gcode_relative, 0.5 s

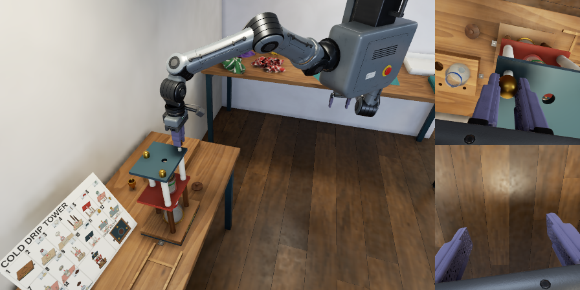R 329 -380 791, 0 0 -100, 58 82 0, 94. L 58 815 1118, 0 0 -100, -71 71 0, 22. Base. Camera -756 1069 1763, 70 -35 -62, -46 -89 -1

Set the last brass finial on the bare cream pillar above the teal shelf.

T2 G91 G1 X0.0 Y0.5 Z-11.5 A0.0 B0.0 C0.0 S11.0
